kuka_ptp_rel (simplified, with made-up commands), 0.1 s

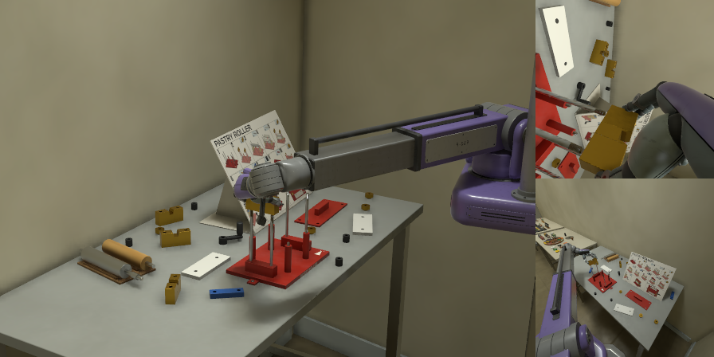R joints -54 89 290 -63 -110 30, 583 446 1078, -15 -85 -51, 99 -17 -2, 78, tips 17 2 123, 24 96 121, 7 94 123, -8 29 64, -17 31 56. Torso joints 712. Base. Camera -102 2275 1800, 32 -89 -32, -94 -35 1

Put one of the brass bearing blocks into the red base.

PTP_REL {A1 0.03, A2 -0.55, A3 1.1, A4 0.18, A5 0.27, A6 0.51}
GRIP(63.2)
